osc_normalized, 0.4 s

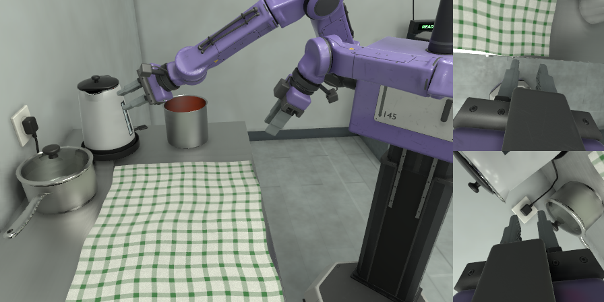R 563 -602 1121, 49 -74 -45, 12 57 -81, 30. L 380 -257 1083, 20 -47 -86, -77 -62 16, 30. Camera 1044 199 1478, -63 -58 -51, -67 74 -2

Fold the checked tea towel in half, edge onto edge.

[0.129, -0.029, -0.173, -0.285, 0.451, 0.569, 0.37, -0.045, -0.164, -0.088, -0.111, -0.114, -0.169, 0.35]
